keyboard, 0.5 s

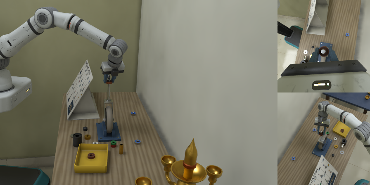R -128 467 1378, -22 87 45, 90 0 45, 33. Camera 767, 2 36 93, 100 -6 0

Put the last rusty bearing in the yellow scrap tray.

> r41 x32
